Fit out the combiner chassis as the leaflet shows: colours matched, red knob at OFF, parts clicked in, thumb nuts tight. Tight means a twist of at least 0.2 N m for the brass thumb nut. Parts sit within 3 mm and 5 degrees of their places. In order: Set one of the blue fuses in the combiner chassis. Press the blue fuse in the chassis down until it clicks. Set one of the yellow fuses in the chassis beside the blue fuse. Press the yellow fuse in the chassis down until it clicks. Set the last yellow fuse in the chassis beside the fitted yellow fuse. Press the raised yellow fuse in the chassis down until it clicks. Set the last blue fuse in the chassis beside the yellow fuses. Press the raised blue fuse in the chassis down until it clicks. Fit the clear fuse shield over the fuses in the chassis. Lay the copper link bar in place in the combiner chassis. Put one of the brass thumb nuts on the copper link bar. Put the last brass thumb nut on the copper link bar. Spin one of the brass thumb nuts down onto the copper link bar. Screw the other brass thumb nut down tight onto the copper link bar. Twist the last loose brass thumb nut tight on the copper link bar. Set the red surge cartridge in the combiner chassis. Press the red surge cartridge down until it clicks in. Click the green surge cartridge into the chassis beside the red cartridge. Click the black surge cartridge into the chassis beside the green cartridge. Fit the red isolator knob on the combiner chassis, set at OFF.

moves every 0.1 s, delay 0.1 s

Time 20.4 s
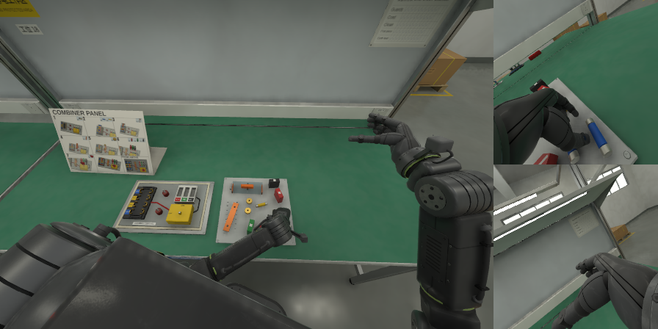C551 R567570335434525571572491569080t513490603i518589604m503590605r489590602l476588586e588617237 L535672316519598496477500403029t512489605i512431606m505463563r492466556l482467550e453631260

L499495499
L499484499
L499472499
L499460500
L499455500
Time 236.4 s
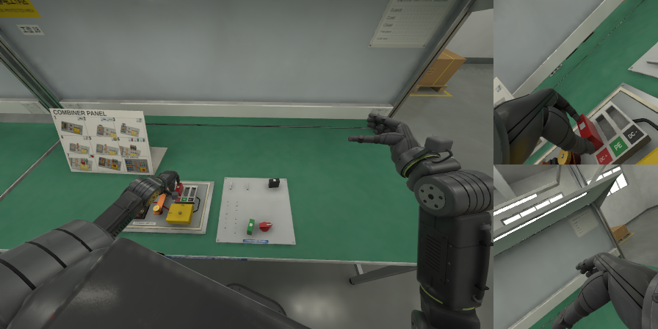C551 R567570335434525571572491569080t513490603i518589604m503590605r489590602l476588586e588617238 L425657350501599516494516401026t513494606i513448605m505463560r492467553l482467548e395608252

Lt500495500i502512496r500500498l500500498
Lt500495500i502513496m500500497r500499498l500499498
L499507497t500495500i502514496
L499501496t500493500i502515495m500500498r500499498l500499499
L499496497t500492500i503517494m500500498l500499499
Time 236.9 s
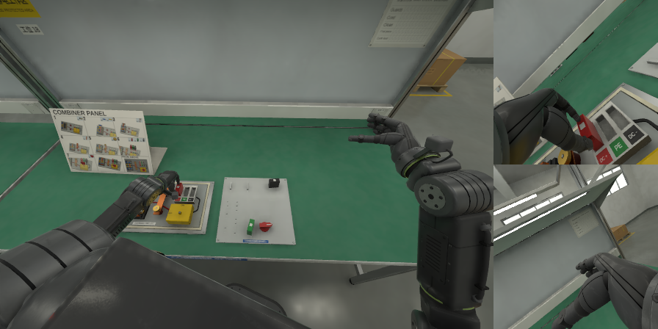C551 R567570335434525571572491569080t513490603i518589604m503590605r489590602l476588586e588617237 L425656350501599515495515401021t513490606i513449605m506463556r492466550l482466545e394608251

L499493497t500491499i503518493r500499498l500499499
L499494499t501484496i502513496m500499498l500500499
L500499499t501482495i502514496r499499498l500500499
L501505499t500500499i498491506m500501504r500501503l501501502
L501508500t500493500i497481506m500502507r500503505l501502506
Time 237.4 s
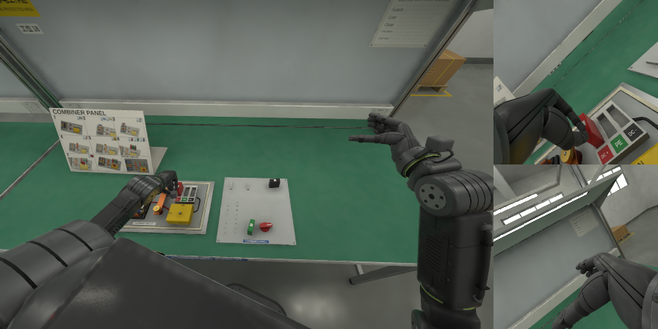C551 R567569335435525571572490569080t513490603i518589604m503590605r489590602l476588586e588617237 L425655349501599514495514401000t513479604i517472599m506462554r492465548l482465544e394607251

L500512501t500492501i497481505m500502507r500501506
L499517501t501491501i498486502m500500505r500500504
L499517502t502489500m500500502l500500501
L499515502t503489499m500499501
Lt504490498
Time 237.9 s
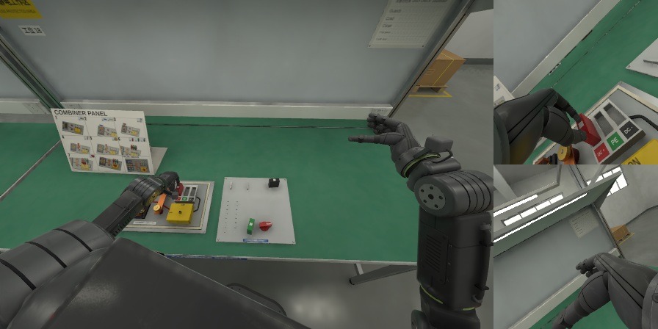C551 R567570336434525571572490569080t513490603i518589604m503590605r489590602l476588586e588617239 L425657350501599513494513401007t509476605i513448605m506464562r492466555l482467550e394608254

Lt505490498
Lt506491498
Li500499500
L499506505t507494498i500497500
L499497505
L499488505t507494498
L501480503t506493498e493492500
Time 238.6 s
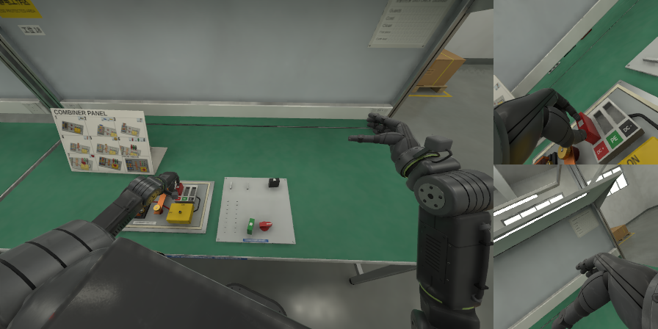C551 R567569335435525571572490569080t513490603i518589604m503590605r489590602l476588586e588617238 L425656349501599512495512401011t512478605i513445605m506463563r492466555l482467550e394607252

L508478496504501500500t503500499i499493500e497496495
L518479488507501501500t498515501i500488500e504503487
L531483480511502501500t496522502i500484500
L542487476514503502500t496520501i500486500
L550491473514504501500t498513500i500491500
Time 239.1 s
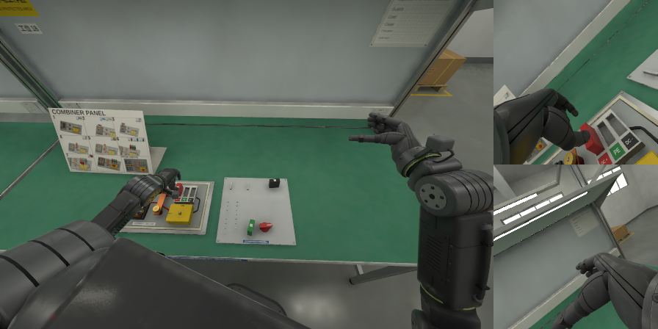C551 R567569335435526571572491569080t513490603i518589604m503590605r489590602l476588586e589617237 L432648345500598522493522403028t514488605i513431606m506463563r492466555l482467550e397610244

L554493472512504500500
L556494471508505498500
L556496470505505497500
L556498470502506496500
L556499471500506495500
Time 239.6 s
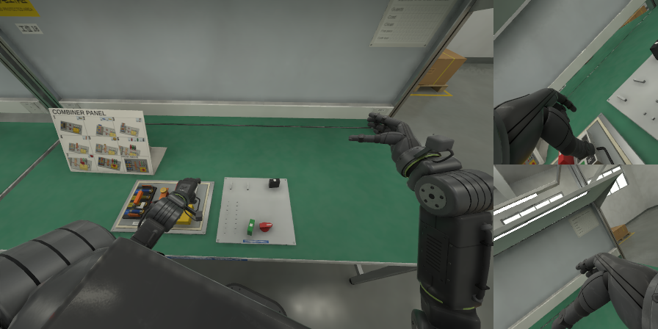C551 R567570335435526571572491569080t513490603i518589604m503590605r489590602l476588586e588617237 L453645335502594535487535407040t513497605i513425606m506463563r492466555l482467550e411617233

L556500472498506495500e527509489
L556501472496506496500e523509495
L556503473493506498500e518510505
L555506473490506500500e516512516
L553509474488505503500e517515526
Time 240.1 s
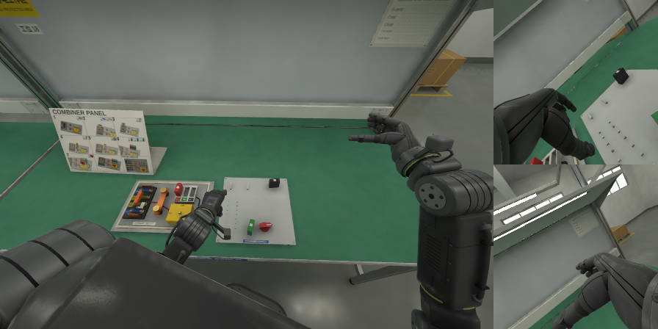C551 R567570335435526571572491569080t513490603i518589604m503590605r489590602l476588586e588617237 L481646322510595530481531407041t513497605i513425606m506463563r492466555l482467550e425623230

L549511476486504505500e521516531
L542512480486504506500e526515526
L534514484488503506500e528511517
L522516488491502504500
L512518493
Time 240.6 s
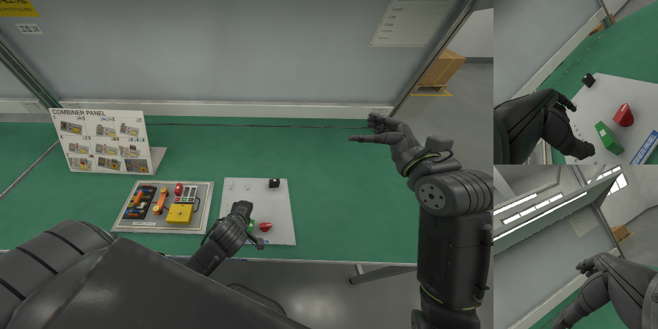C551 R567570335435526571572491569080t513490603i518589604m503590605r489590602l476588586e588617237 L500651312504599512474512404041t513497605i513425606m506463563r492466555l482467550e435628239

L503514497
L500508499499501500500
hold
hold
hold
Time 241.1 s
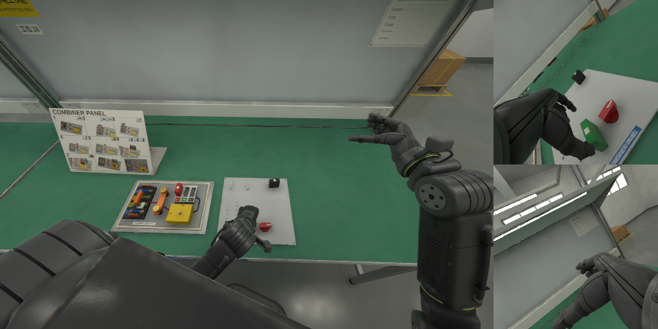C551 R567570335435526571572491569080t513490603i518589604m503590605r489590602l476588586e588617237 L502656311503600508473508404041t513497605i513425606m506463563r492466555l482467550e436628239

hold
L499499499
hold
L498499499
hold
L498500500
hold
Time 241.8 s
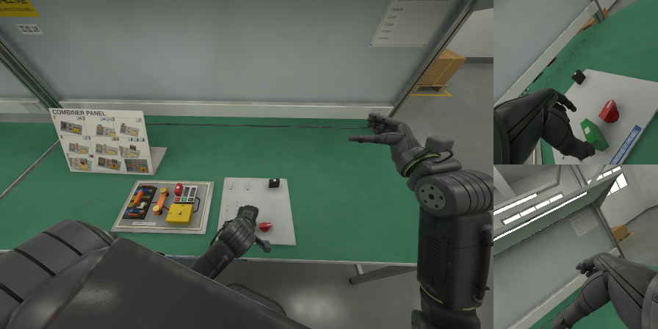C551 R567570335434525571572491569080t513490603i518589604m503590605r489590602l476588586e588617237 L502655311503600508473508404041t513497605i513425606m506463563r492466555l482467550e436628239

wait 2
L499506499
L499513500
L499520500501499500500
L500523500e493500505
L500522499e491500509
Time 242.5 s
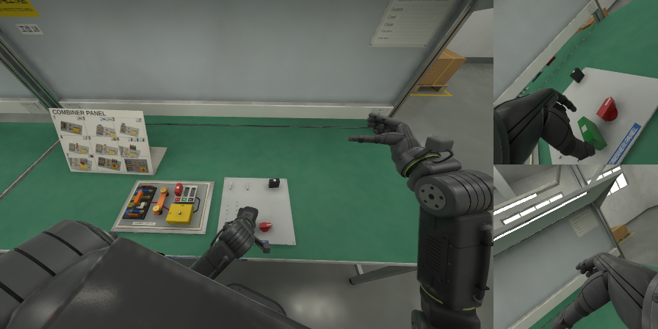C551 R567570335434526571572491569080t513490603i518589604m503590605r489590602l476588586e588617237 L502660311502600509474509404041t513497605i513425606m506463563r492466555l482467550e435628239

L499518499t500497500i500502500e490500511
L499512500t500495500i500504500e494500507
L499507500i500504500
Lt500496500i500504500
L500501499t500497500i500504500
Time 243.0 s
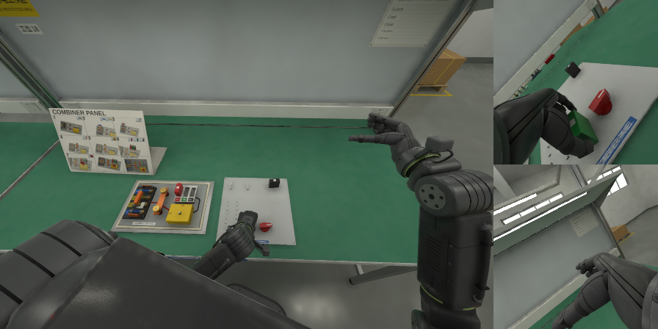C551 R567570335435526571572491569080t513490603i518589604m503590605r489590602l476588586e588617237 L502667311502600509474509404034t513493605i513429606m506463563r492466555l482467550e432628241

Lt500497500i500505500
L499500499t500496500i500504500
Lt500496500i500505500
Lt500501500i500505500
Lt500496500
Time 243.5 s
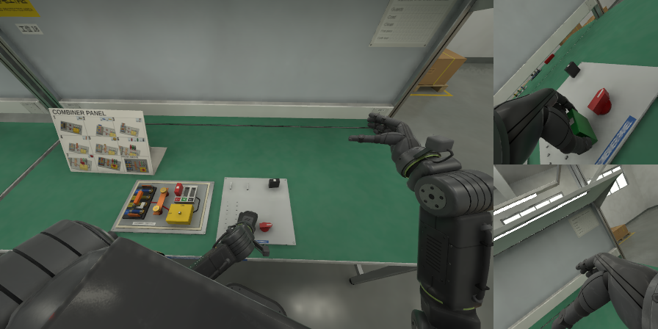C551 R567570335434525571572491569080t513490603i518589604m503590605r489590602l476588586e588617237 L502667311503600509474509404028t513490605i513434606m506463563r492466555l482467550e432628241

Lt501487498i501512498m500500498r500500498l500500498
Lt501478496i502518496m500500497
L499498499t501478496i502520495r500500497l501500498
L499491499t501476495i502522494m500500497l501500498
L497482500501500500500r500500498
L489475505504499498500m500500497r500500498l500500498
